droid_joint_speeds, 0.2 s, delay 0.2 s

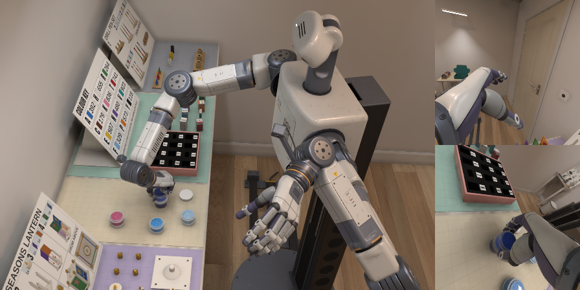R joints 75 14 -107 65 98 -100 -159, 495 -129 855, 0 0 -100, -84 -54 0, 42, tips 15 17 124, 24 74 125, 6 75 125, -10 43 56, -22 42 51. L joints -33 85 88 143 46 -109 104, 373 466 1403, 81 18 -56, -10 -90 -43, 96, tips 15 12 123, 21 -106 124, 4 -106 125, -13 -107 122, -28 -104 102. Torso joints 777. Base. Camera 575 1041 2192, -17 -71 -69, -98 20 3

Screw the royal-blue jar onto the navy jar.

[-0.16, 0.47, 0.33, 0.16, 0.50, 0.66, 1.46, 0.72, 0.000, 0.000, 0.000, 0.000, 0.000, 0.000, 0.000, 0.000, 0.000, 0.000, 0.000, 0.000, 0.000, 0.000, 0.000, 0.00, -0.02, 0.00, 0.00, -0.01, 0.02, -0.01, 0.00, 0.000, 0.000, 0.000, 0.000, 0.000, 0.000, 0.000, 0.000, 0.000, 0.000, 0.000, 0.000, 0.000, 0.000, 0.000, 0.001, 0.000, 0.000, 0.00]
